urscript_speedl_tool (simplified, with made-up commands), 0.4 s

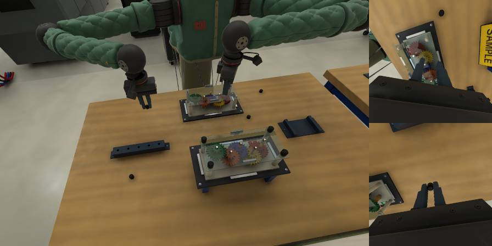R -182 491 480, 0 100 -1, -99 0 -15, 15. L 147 458 522, 0 100 0, -36 0 -93, 28. Camera 587, -4 79 61, 100 5 0

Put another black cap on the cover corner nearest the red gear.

right: speedl(in_tool([-0.071, -0.202, -0.051, 0.00, 0.00, 0.00]), a=5)
right: rq_move(255)
left: speedl(in_tool([0.082, 0.002, 0.022, 0.00, 0.00, 0.70]), a=5)
left: rq_move(189)
